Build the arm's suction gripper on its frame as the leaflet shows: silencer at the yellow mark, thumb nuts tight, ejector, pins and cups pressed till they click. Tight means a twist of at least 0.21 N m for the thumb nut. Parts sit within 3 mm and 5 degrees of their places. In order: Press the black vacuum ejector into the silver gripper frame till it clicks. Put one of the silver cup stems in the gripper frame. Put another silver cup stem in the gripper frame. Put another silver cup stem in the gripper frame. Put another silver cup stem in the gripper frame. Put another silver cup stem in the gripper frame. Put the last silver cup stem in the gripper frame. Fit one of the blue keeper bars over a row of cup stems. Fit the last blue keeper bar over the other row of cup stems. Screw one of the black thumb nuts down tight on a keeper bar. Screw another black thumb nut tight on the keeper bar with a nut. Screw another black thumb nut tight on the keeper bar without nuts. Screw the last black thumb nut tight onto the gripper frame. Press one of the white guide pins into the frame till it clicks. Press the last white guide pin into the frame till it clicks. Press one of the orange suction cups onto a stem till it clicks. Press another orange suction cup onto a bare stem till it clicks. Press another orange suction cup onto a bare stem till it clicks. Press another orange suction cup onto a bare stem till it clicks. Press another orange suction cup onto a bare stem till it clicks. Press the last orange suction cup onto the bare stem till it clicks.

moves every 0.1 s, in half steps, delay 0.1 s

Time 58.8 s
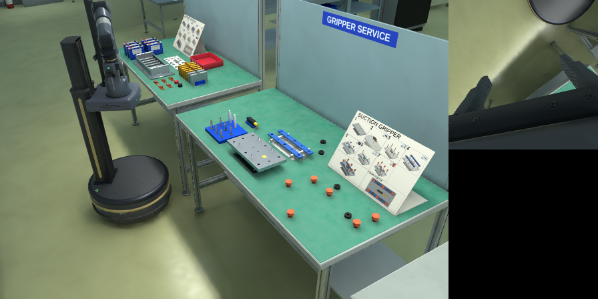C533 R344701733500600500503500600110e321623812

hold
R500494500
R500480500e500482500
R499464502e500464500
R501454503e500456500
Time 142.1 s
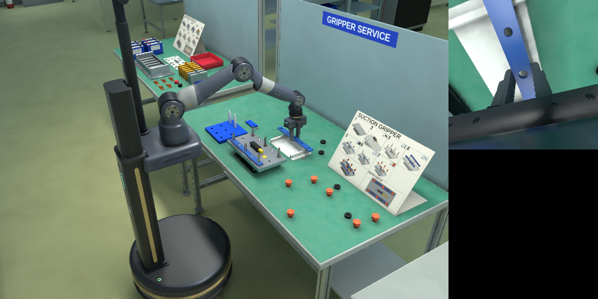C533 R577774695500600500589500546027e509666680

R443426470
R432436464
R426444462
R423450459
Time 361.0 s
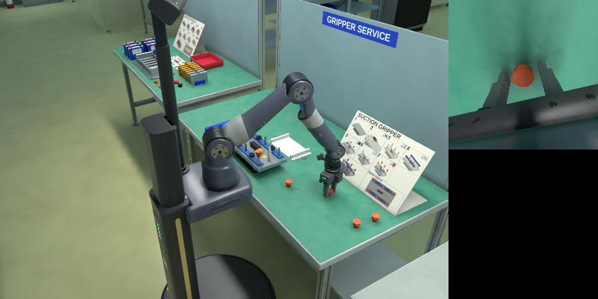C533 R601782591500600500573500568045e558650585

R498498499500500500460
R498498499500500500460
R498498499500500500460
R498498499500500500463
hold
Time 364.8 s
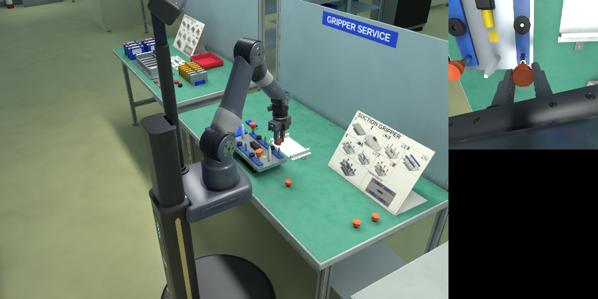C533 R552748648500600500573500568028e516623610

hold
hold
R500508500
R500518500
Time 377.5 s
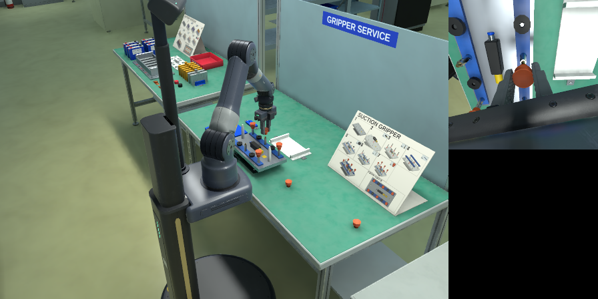C533 R538749675500600500573500568028e509628624

hold
R498506499
R498516499
R498520499
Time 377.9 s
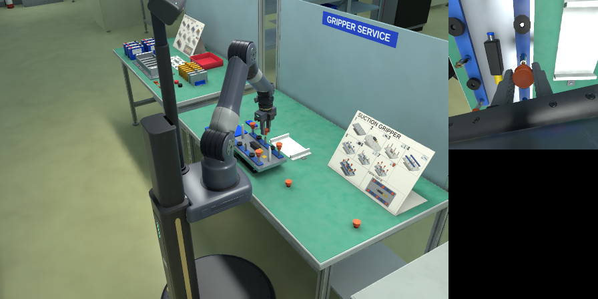C533 R538749675500600500573500568028e510628624

R499520497
R499520497
R501518498
R501516498
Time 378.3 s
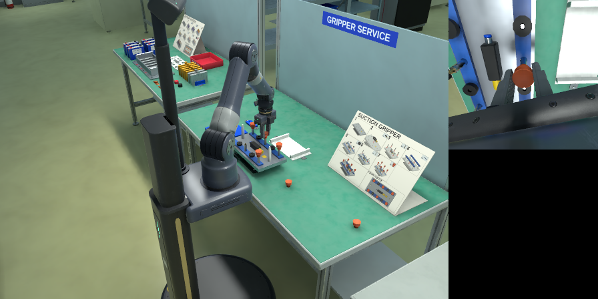C533 R538754675500600500573500568029e511631627

R501516498
R501512498
R501506498
R501498498
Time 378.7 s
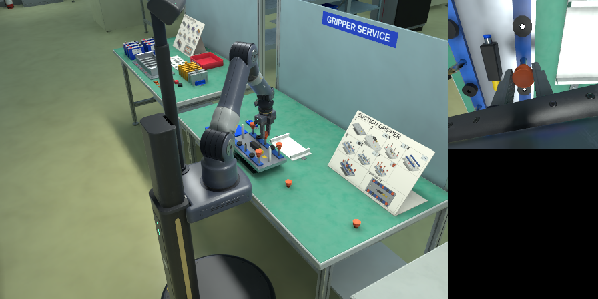C533 R538755675500600500573500568029e511631627

R501494498
R501492498
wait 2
R501492498501500498517
hold
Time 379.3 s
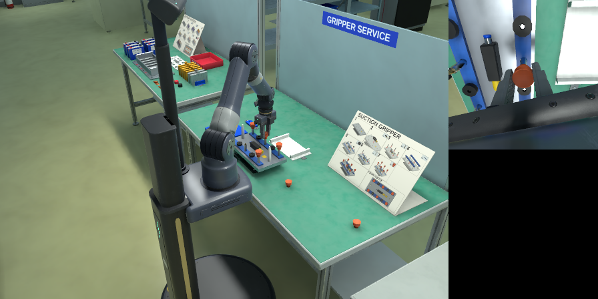C533 R538755675500600500573500568029e511631627

hold
hold
hold
hold
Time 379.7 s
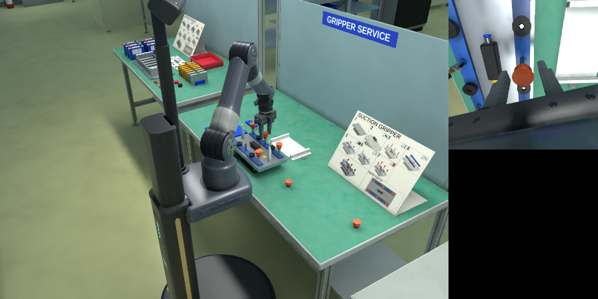C533 R538754675500600500573500568046e511630627

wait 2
R505470487
R514442473
R529438447
R543452424
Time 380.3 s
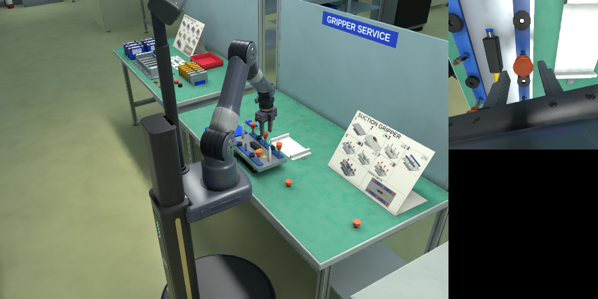C533 R539748672500600500573500568046e510627622

R551470412
R555484409
R556496405
R553502408
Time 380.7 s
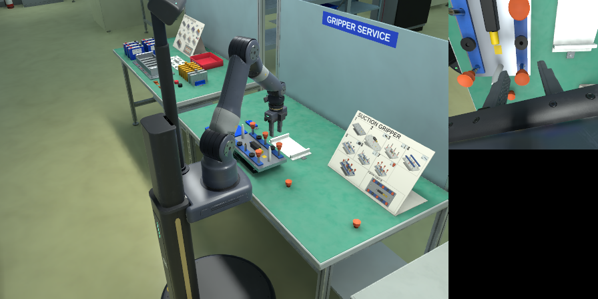C533 R548741657500600500573500568046e512620609

R553506408
R553510406
R553514408
R555516407
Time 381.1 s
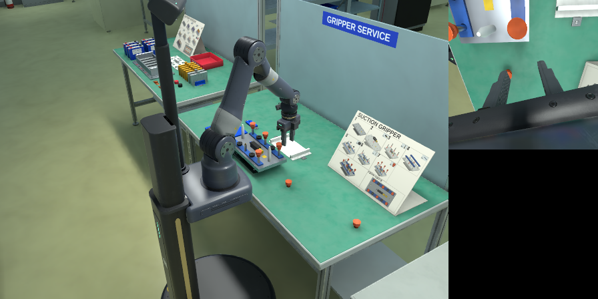C533 R562742634500600500573500568046e517619600

R555518407
R552518410
R552518410
R555520407
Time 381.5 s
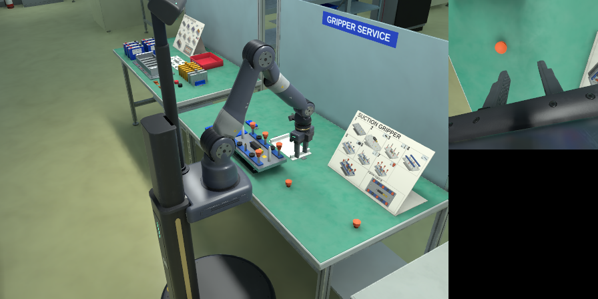C533 R572745616500600500573500568046e524621593

R555522409
R555522409
R554522411
R553522408
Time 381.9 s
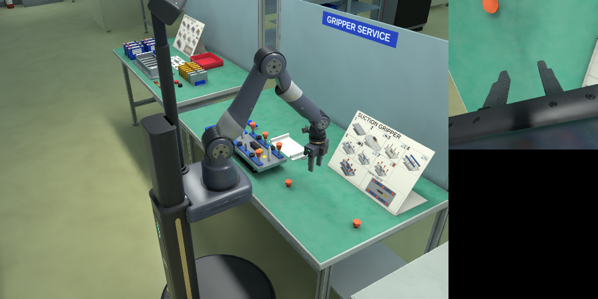C533 R584750596500600501573500568046e534625584

R552522410
R555524409
R554526411
R552528410
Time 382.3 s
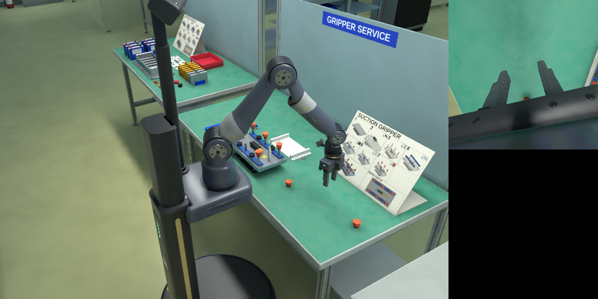C533 R597755574500600500573500568046e543631574

R551530412
R551532414
R548536415
R546540421
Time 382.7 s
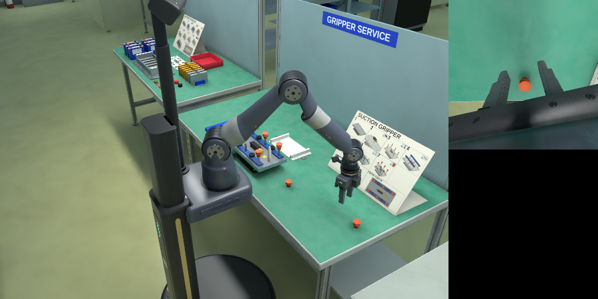C533 R609762554500600500573500568046e552641564

R535542442
R521540465
R508528484
R501516496
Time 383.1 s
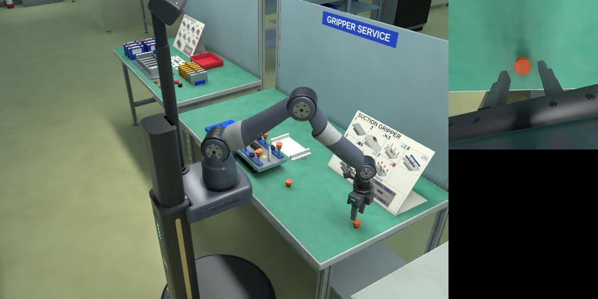C533 R616771542500600500573500568046e559652556

R499506502
R499500502500500500500
R497498501
hold
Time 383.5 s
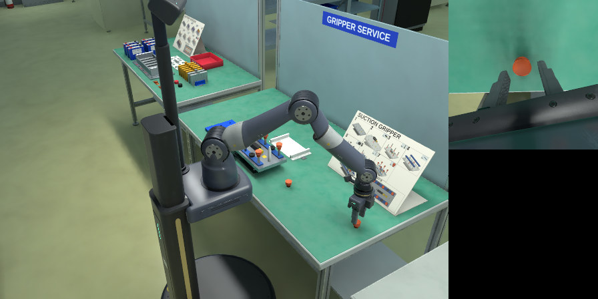C533 R617774541500600500573500568046e560654555

hold
hold
R497498501
R497498503
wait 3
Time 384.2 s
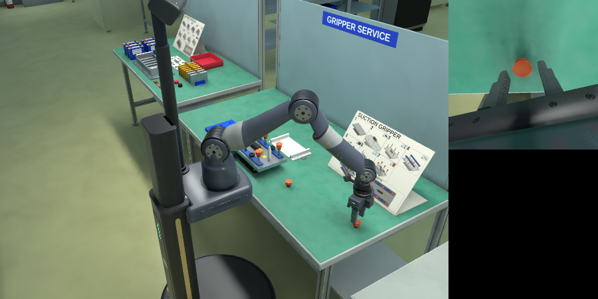C533 R616774541500600500573500568046e559654556

R499516497
R499532497
R497536497
R498530499
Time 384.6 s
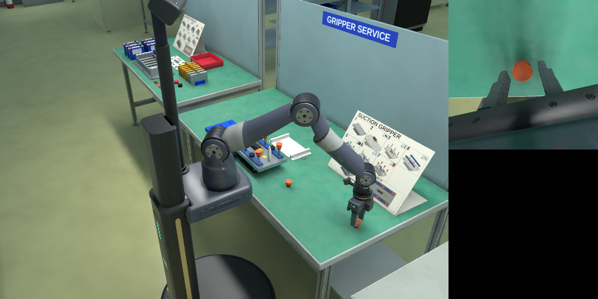C533 R617778541500600500573500568046e561657555

R498518499
hold
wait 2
R497498501500500500460
R497500501500500500460
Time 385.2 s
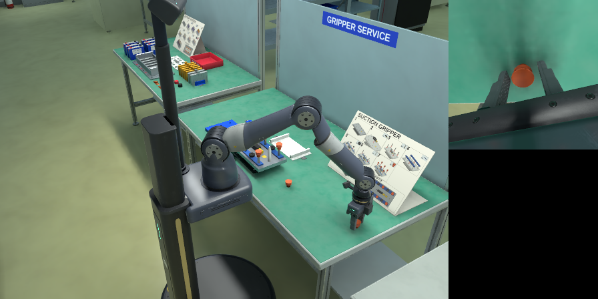C533 R616782540500600500573500568046e562659555

R498500499500500500460
R498498499500500500464
hold
hold
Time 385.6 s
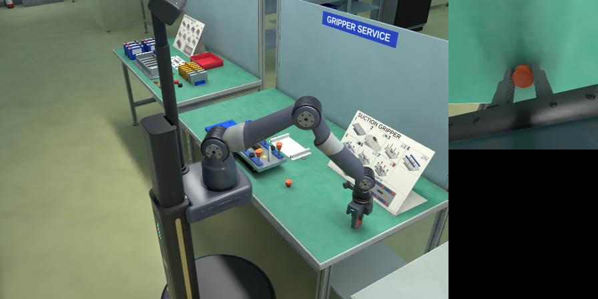C533 R616782540500600500573500568027e562659555

hold
hold
hold
R493466508
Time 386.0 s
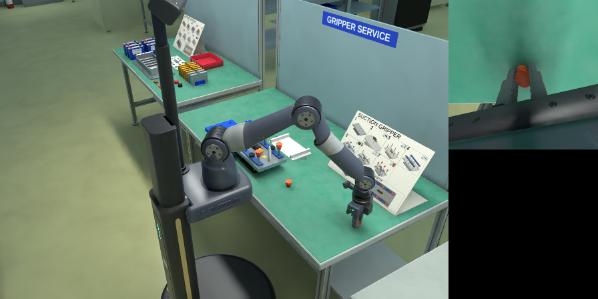C533 R616782540500600500573500568019e562659555

R483436518
R466424537
R450428555
R441438567
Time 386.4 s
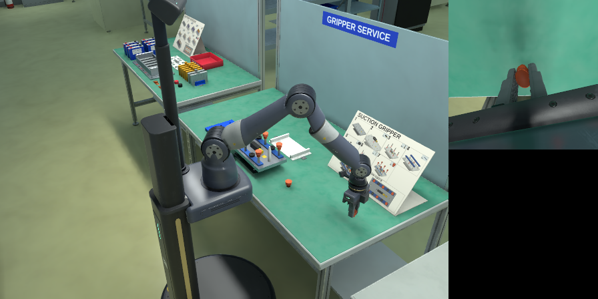C533 R611769546500600500573500568019e557649558

R435448573
R429458577
R428464579
R430470580
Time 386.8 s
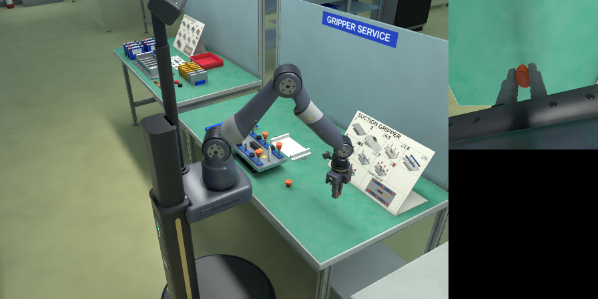C533 R599759560500600500573500568019e546634567

R428472579
R428474581
R428478581
R428482579
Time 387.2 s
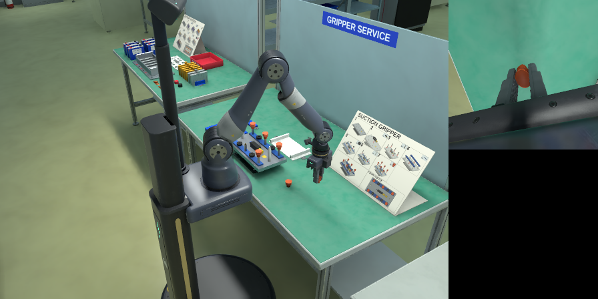C533 R584753578500600500573500568019e535625577

R427482583
R428482581
R428482581
R430484580
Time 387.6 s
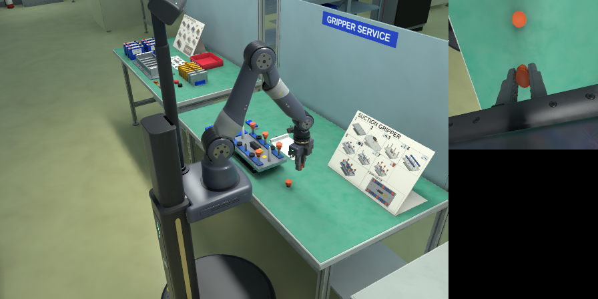C533 R566749599500600500573500568019e524619585

R428486581
R428486581
R430486582
R430488582
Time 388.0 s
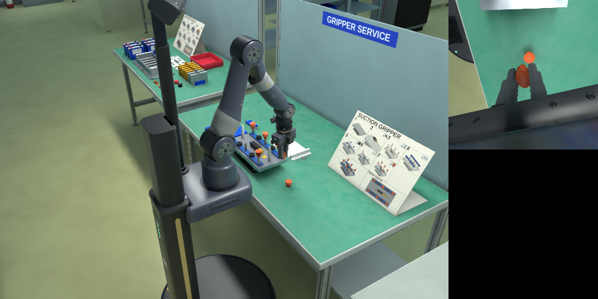C533 R550745617500600500573500568019e513615592

R427488583
R427488583
R430490582
R428494585
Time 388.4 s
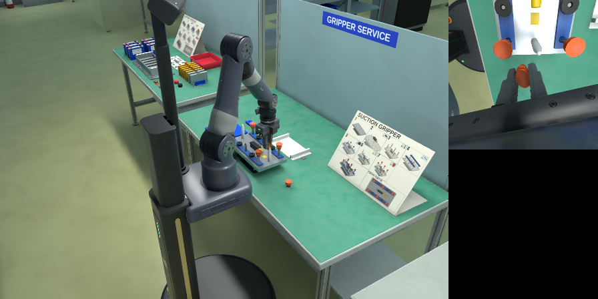C533 R535743635500600500573500568019e504614598

R429496583
R430502582
R432508580
R447518562
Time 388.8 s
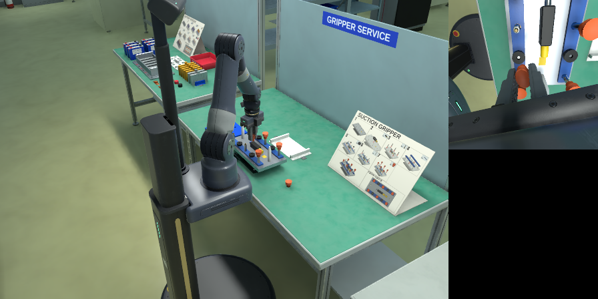C533 R519743653500600500573500568019e498615606

R467526541
R484524522
R496516507
R500506500
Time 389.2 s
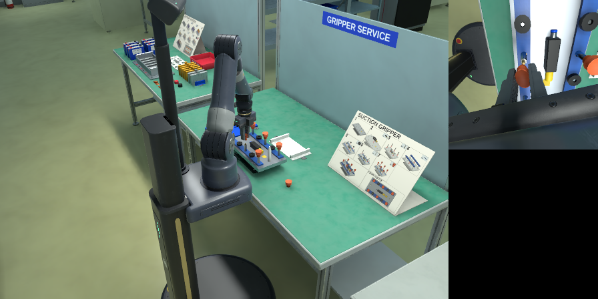C533 R512747661500600500573500568019e496619615

R501502498
hold
hold
hold
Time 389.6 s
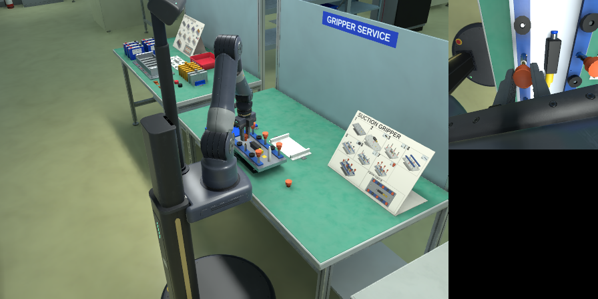C533 R512749661500600500573500568024e496620616

hold
R501498496
hold
R501500496
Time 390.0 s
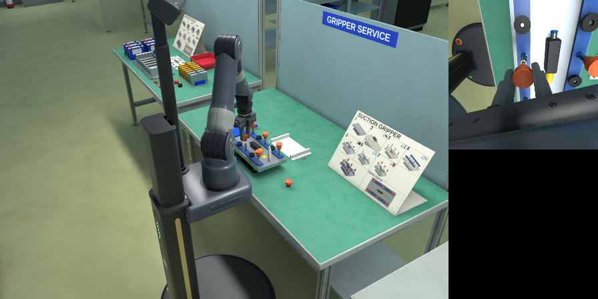C533 R512748661500600500573500568027e496620616

hold
hold
R501498498
R500504500
R499512502
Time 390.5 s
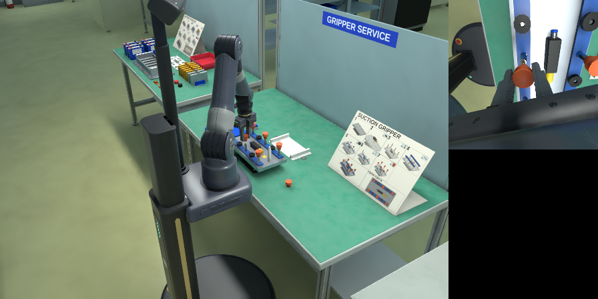C533 R512749661500600500573500568028e497620616

R499518502
R500520500
R501520498
R501518496
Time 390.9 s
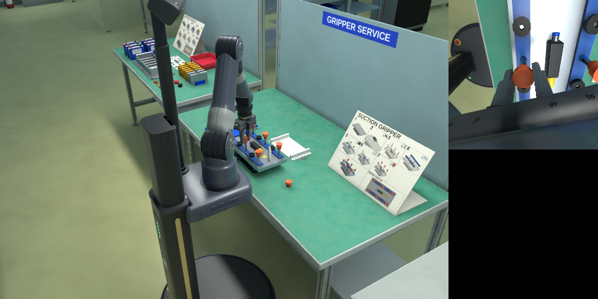C533 R512752662500600500573500568028e497622619

R501520498
R501518498
hold
R500508500
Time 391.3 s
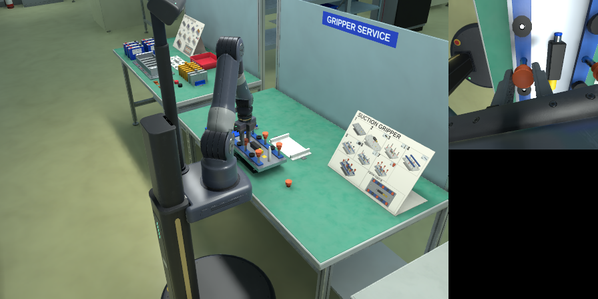C533 R512755661500600500573500568028e498623621

R500502500
R500494500
R500492500
hold
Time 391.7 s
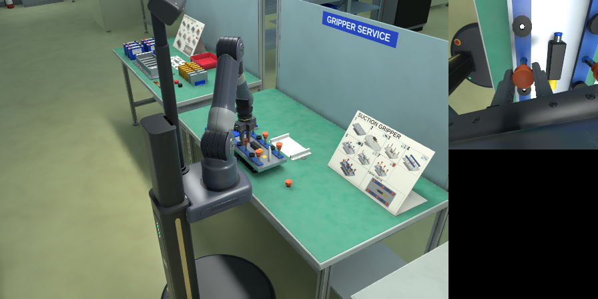C533 R512755661500600500573501568028e498623621

hold
R500492500501500498517
hold
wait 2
R501500496
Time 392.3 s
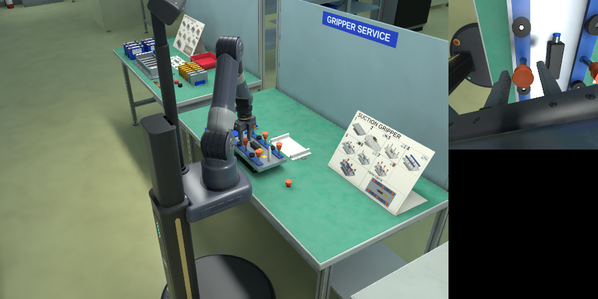C533 R512754662500600500573500568043e498622620

hold
hold
hold
R511474487
R524452472
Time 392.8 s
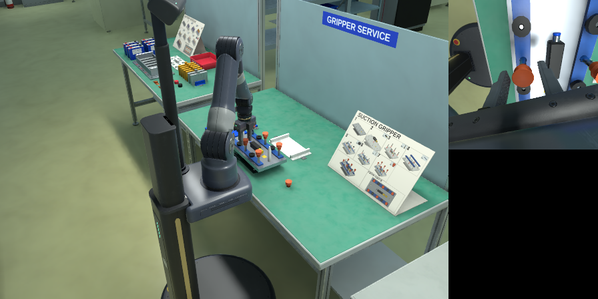C533 R512753661500600500573500568045e498622620

R542452451
R558466435
R566478425
R568488424
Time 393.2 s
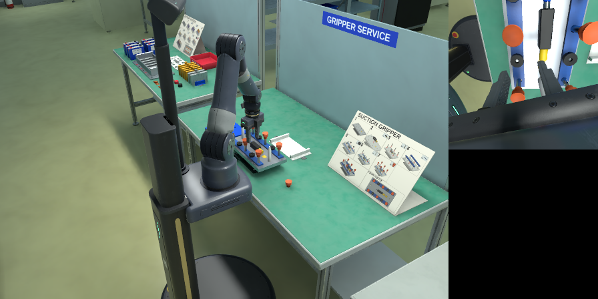C533 R523744650500600500573500568045e499617608

R568494426500500500500
R568500426
R569506422
R568514426
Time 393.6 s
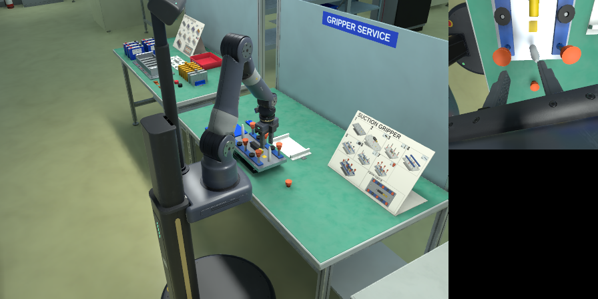C533 R538743634500600501573500568045e504615599

R567524428
R566536430
R557552439
R550570447
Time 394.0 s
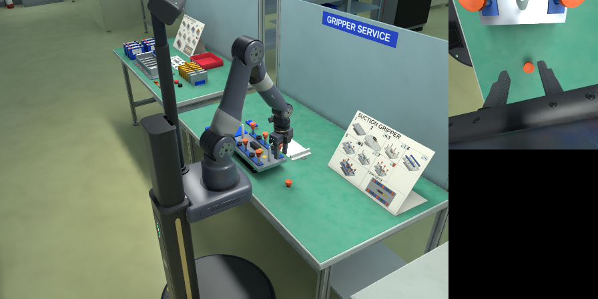C533 R552750618500600501573500568045e514617596

R536582462
R524588474
R511572487
R504550493
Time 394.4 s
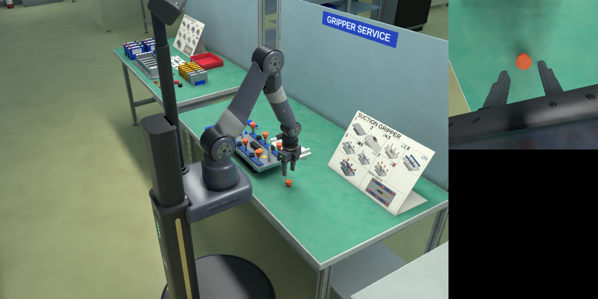C533 R558765611499600500573500568045e532627599

R501532498
R500518500
hold
hold
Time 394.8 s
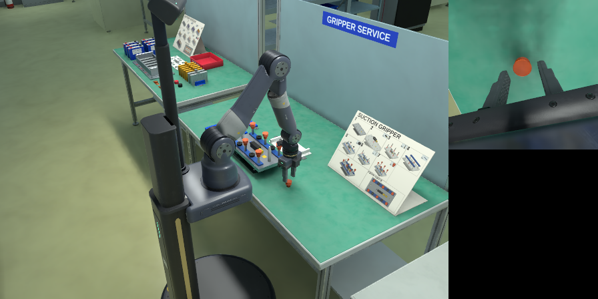C533 R559774611500600500573500568045e539633601

hold
R499500497
R499502497
R499516497
R499530497
